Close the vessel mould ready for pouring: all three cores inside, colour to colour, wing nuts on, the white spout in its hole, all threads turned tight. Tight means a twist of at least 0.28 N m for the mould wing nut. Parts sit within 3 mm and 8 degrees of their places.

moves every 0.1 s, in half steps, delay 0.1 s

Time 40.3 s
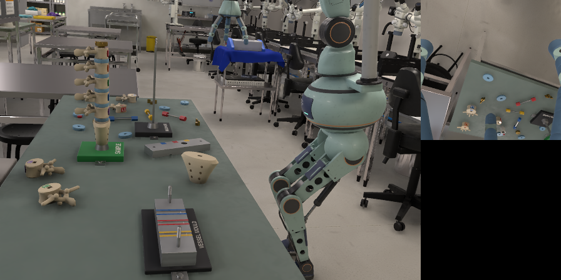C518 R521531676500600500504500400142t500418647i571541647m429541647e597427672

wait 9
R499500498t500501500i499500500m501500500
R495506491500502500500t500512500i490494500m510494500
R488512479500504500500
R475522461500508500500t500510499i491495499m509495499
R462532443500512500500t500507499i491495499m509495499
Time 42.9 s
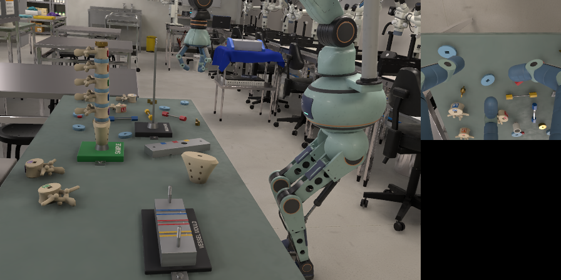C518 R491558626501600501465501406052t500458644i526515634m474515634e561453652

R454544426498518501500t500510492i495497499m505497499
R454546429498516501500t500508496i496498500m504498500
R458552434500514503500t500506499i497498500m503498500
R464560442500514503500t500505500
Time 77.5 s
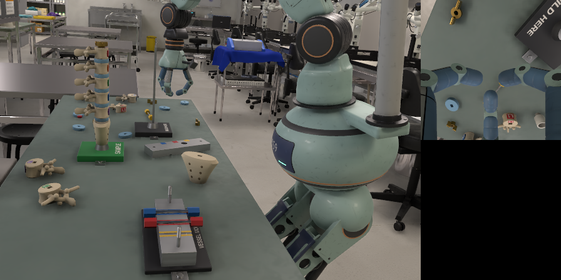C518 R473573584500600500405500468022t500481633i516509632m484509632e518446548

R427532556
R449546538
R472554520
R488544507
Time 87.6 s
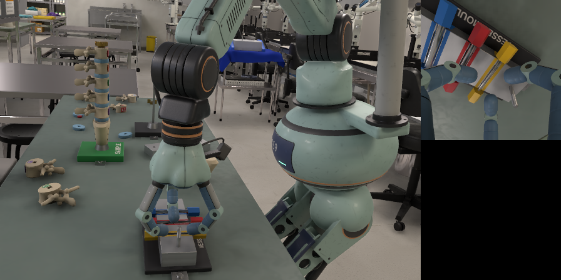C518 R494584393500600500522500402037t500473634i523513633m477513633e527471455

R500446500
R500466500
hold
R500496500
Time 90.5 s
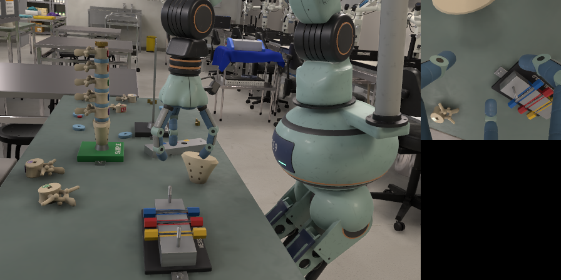C518 R491569445500600499534499406074t500448647i536521646m464521646e529442487

R495500603502490499500m490506501
R496500605502490499500
R498498604503490500500
R497498602503490500500i501500500m499500500
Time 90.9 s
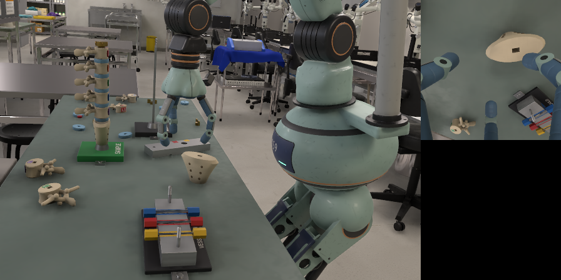C518 R490569468500600499541499409086t500449647i544526647m456526647e530437498

R497500602502490499500
R497502602500490500500
R495502603501490502500
R497508602503492500500
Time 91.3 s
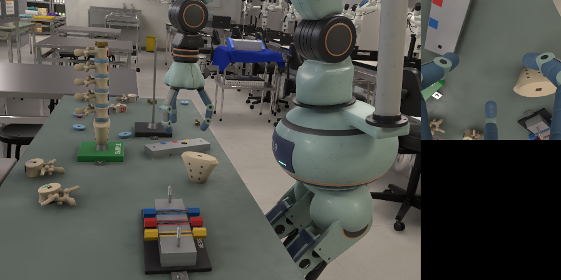C518 R489570491500600499548499413087t500449647i544526647m456526647e532434508

R496516592503492500500
R498532568503494500500
R498542542502496499500
R498536520
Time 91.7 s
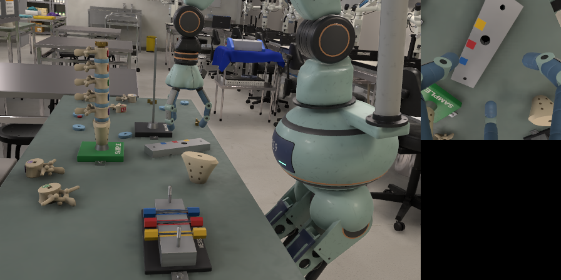C518 R488576510501600499553499415087t500449647i544526647m456526647e526436515

R499524506
R501512502501500502500
hold
hold
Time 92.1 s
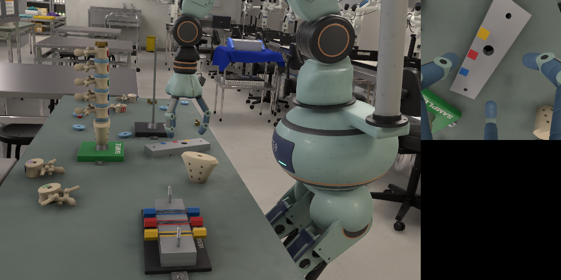C518 R488579511500600500553500415087t500449647i544526647m456526647e523438515

hold
R499506498
R499514498500498500500
R498528501
R498538501
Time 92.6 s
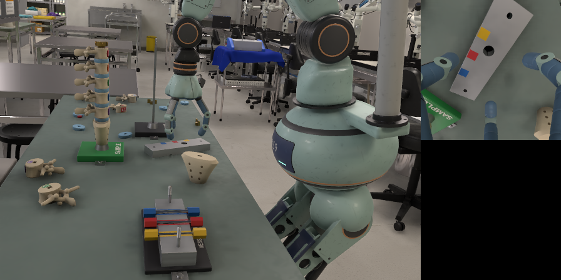C518 R488581510500600500554500416087t500449647i544526647m456526647e522439514

R497538500
R499534498
R500524500
R500516500
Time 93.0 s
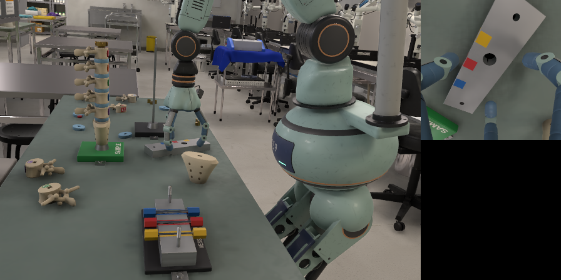C518 R488589511500600500554500416087t500449647i544526647m456526647e515444513

hold
R500502500
hold
hold
Rt500506500i495497500m505497500
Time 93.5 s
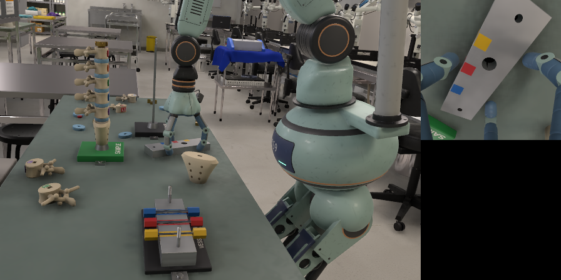C518 R488591511500600500554500416087t500449647i544526647m456526647e513446513

Rt500512500i490494500m510494500
Rt500512500i490494500m510494500
Rt500504500
Rt500508498i490493497m511493497
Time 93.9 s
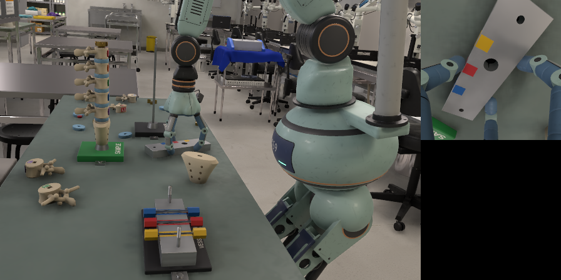C518 R488591511500600500554500416070t500457647i537522647m463522647e513446513

Rt500522493i473484490m527484490
Rt500535486i461476479m539476479
Rt500536485m534477480
Rt500541483i472474482m528474482
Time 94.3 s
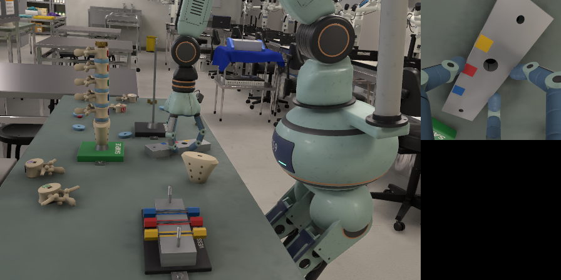C518 R488591511500600500554500416050t500458646i521520643m479520643e513446513

Rt500536487i484476489m515476489
R500496500t500532489i490477492m509477493
R500486500t500529491i495478495m504479495
R500472500t500526493i499480497m500481497
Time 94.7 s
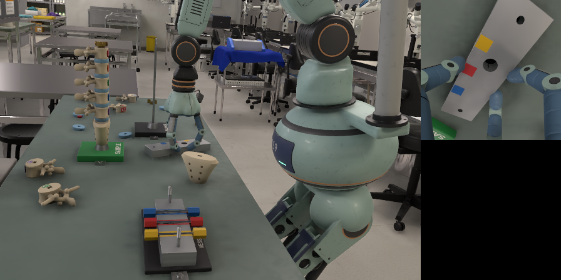C518 R488590511500600500554500416048t500457647i520519643m481519643e514445513

R500448500t500525494i502481498m497482498
R502424496500502500500t500524494i504482498m495483499
R499414483500512500500t500524494i504483498m495484499
R498416466500522500500i504485498m495485499
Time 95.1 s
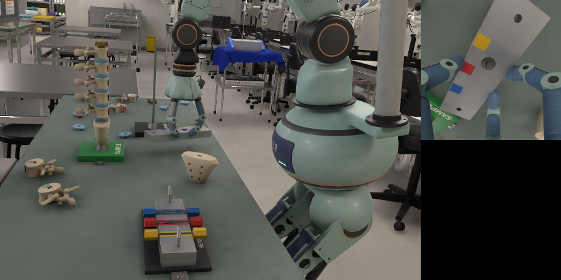C518 R488576509500600500551500414050t500455647i521517644m479517644e526436514

R498434443500532500500t500524494i505485498m495486498
R496452424500542500500t500523494i505486498
R496474414500546500500m494487498
R496490411500546500500t500524494i504485498m495486499
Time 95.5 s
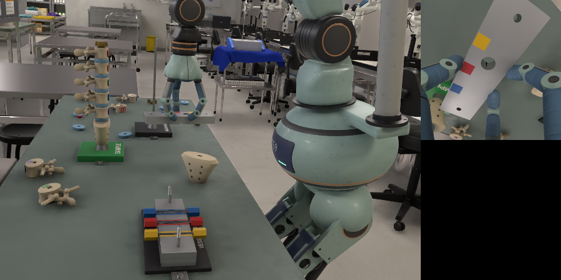C518 R487566494500600500524500403050t500455647i521517644m479517644e534432510

R496498408500548500500t500528492i502483497m496483498
R496498408500548500500t500529491i501481496m498482497
R496498408498548501500
R498498410498548501500t500529492i502482497m497483497
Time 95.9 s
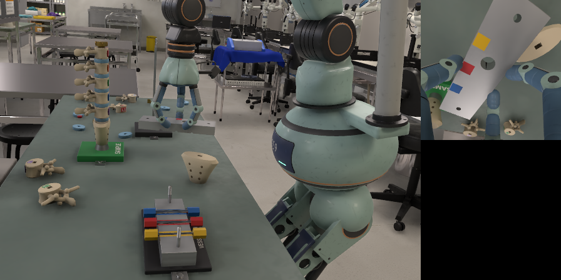C518 R487566473500600500487500401049t500455647i521516644m480516644e532435502

R496496408500550500500t500528492i503482497m496483497
R496496408499550498500
R496498408497548500500
R496498411498546501500
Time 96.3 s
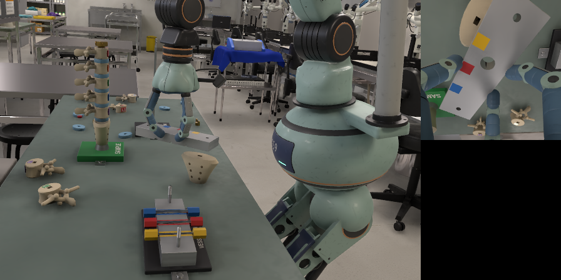C518 R486566453500600500452500412049t500454647i521516644m480516644e529439493

R499496412500548500500
R498496410500548500500
R496496408498548501500
R496496408498548501500t500530491
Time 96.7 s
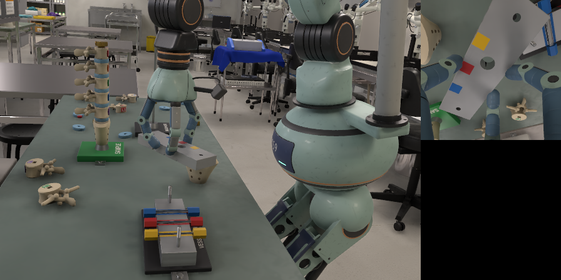C518 R486566433500600500424500436049t500454647i521516644m480516644e527445482

R496496411499548498500
R498496410499548498500
R498500410498544501500
R497504416498538501500
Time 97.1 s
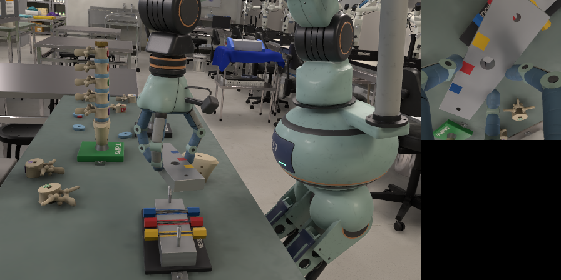C518 R486566413500600500406500466049t500454647i521516644m479516644e526454471

R498508430500528500500
R497514448500518500500
R499514473
R500512490497502500500
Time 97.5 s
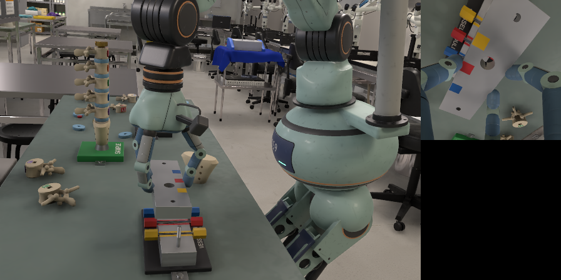C518 R485569401500600501402500480049t500454647i521516644m480516644e525461464

hold
R500498503
hold
R500496500
